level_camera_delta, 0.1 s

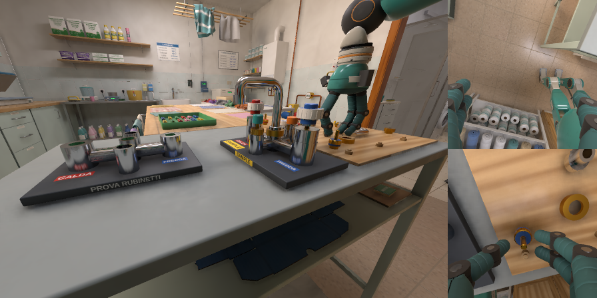R 289 90 394, 3 100 1, 98 -3 19, 31, tips 0 -25 146, 12 23 147, -12 24 146. L -421 -107 -172, 0 100 0, 79 0 62, 126, tips 0 75 145, 12 -74 147, -12 -74 147. Base. Head -38 20. Camera 1009, 0 34 94, 100 0 0

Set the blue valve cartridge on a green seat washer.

R499517500500500500501t500499500i500501500m500500500 L500500500 B500500500 E501500
